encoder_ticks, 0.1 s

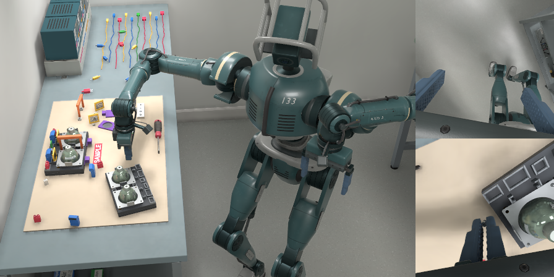R joints 74 81 -77 108 -93 89 -99, 391 -416 70, -1 0 -100, 81 58 0, 7. L joints -13 127 35 106 130 -96 34, 366 316 324, 0 0 -100, 0 -100 0, 110. Torso joints 376. Base. Camera 1443 740 1339, -63 -48 -61, -60 80 -1
2894,2973,1171,3278,992,3056,921,7,1902,3496,2451,3252,3527,961,2434,110,376,0,0,2048

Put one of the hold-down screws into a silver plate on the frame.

2891,2911,1171,3243,977,3059,889,7,1902,3496,2451,3252,3528,961,2434,110,376,0,0,2048
